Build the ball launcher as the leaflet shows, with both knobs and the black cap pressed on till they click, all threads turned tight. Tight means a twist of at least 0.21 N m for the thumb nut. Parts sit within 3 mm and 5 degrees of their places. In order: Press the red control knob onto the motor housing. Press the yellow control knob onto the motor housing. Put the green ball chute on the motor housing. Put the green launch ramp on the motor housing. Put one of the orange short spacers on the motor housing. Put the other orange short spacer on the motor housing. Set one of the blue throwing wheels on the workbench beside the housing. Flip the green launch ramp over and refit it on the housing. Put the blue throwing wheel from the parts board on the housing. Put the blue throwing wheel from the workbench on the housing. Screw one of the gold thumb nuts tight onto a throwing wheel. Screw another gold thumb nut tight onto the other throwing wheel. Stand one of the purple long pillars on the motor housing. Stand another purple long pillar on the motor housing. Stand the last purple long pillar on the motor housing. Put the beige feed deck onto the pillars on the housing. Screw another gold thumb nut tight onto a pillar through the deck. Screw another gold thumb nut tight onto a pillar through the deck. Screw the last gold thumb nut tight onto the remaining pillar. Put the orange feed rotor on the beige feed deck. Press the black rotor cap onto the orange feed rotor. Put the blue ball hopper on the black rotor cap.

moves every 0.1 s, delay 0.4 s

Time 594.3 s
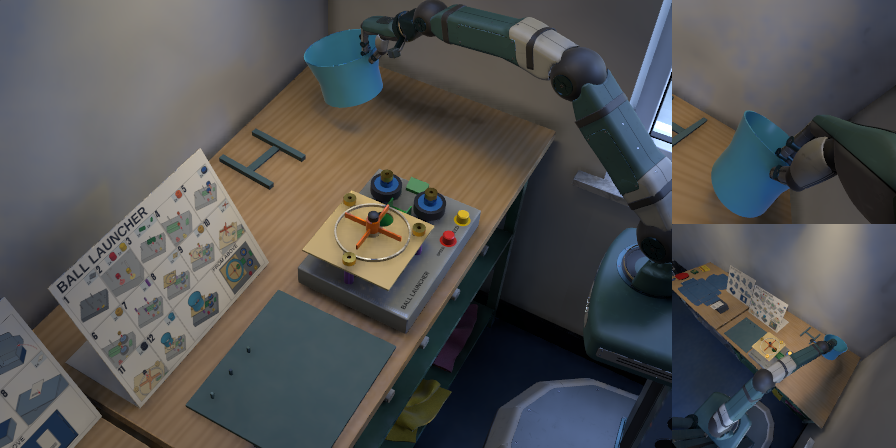C547 R523792648483597517433476570000t515538624i524551626m506553625e615734558

R502487455499495498500
R503488455498495498500
R502488455498495498500
R502488456499494499500
R502489455499494499500
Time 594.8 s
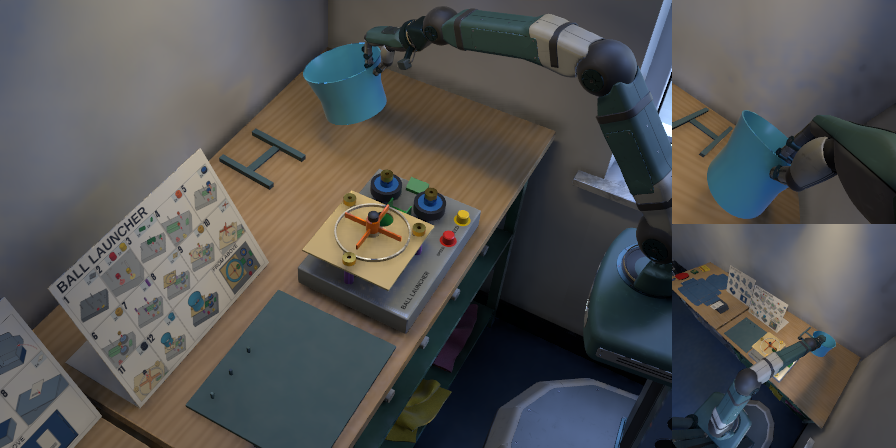C547 R525785627483597515427477565000t515538624i523551626m507553626e622722545

R503489454499494499500
R502489455499494498500
R502490454499493498500
R502491455499493499500
R502490454499493499500
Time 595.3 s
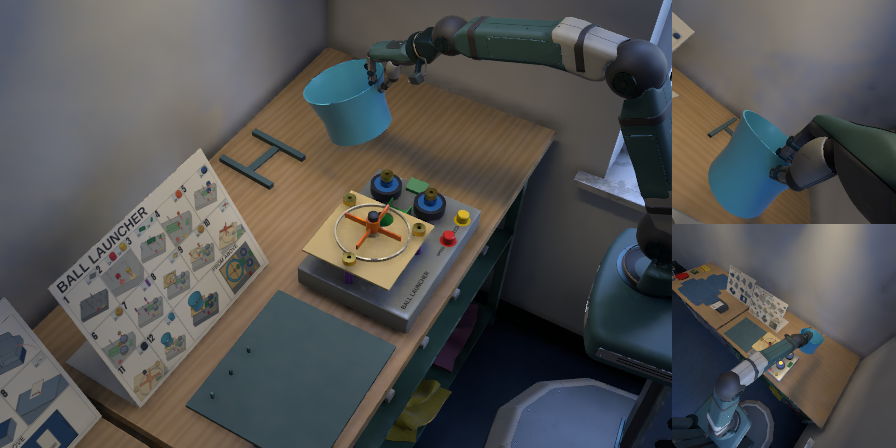C547 R527779604484598512421480558000t515538624i523551626m507553626e630714534

R502490454499493499500
R502491454499493499500
R502492453499492499500
R502492453499492499500
R502494453499492499500
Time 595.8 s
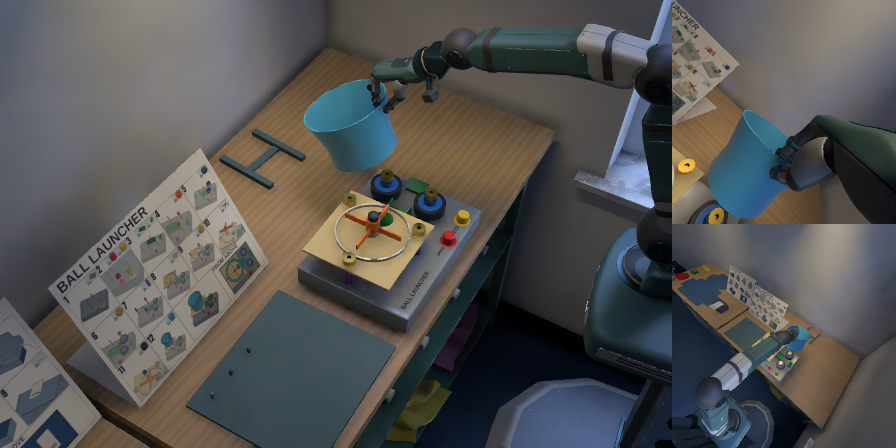C547 R528774582485599509414483548000t515538624i523551626m507553626e638709524

R502494454500492500500t505515494m498491495
R503496455500491500500
R503497457500492500500
R501502466499494500500m500493496
R500506476499496500500
